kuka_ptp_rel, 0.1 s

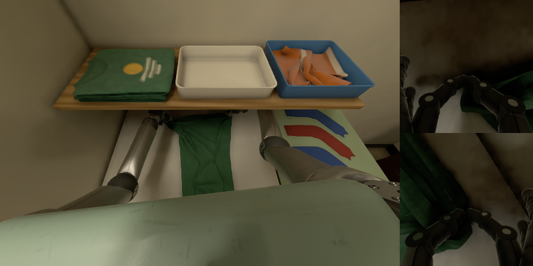R joints 36 8 19 46 -50 -60 59, 703 -264 778, 34 35 -87, 83 -55 10, 0, tips 0 -11 145, 23 77 145, 0 5 147, -23 77 145. L joints 22 3 -16 71 -4 -64 97, 692 154 779, 48 -1 -88, -21 -97 -11, 0, tips 0 7 144, 23 -78 145, 0 -4 148, -23 -78 146. Torso joints 801. Base. Head -6 59. Camera 123 -8 1512, 51 -6 -86, -11 -99 0

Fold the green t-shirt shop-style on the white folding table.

R: PTP_REL {A1 0.16, A2 0.05, A3 -0.02, A4 -0.24, A5 0.10, A6 0.04, A7 -0.11}
R: SET_thumb({thumb_x 0.0, thumb_y -2.2, thumb_z 1.1})
R: SET_index({index_x 0.0, index_y 3.0, index_z -1.1})
R: SET_middle({middle_x 0.0, middle_y 3.4, middle_z 2.0})
R: SET_ring({ring_x 0.0, ring_y 2.5, ring_z -1.0})
L: GRIP(0.5)
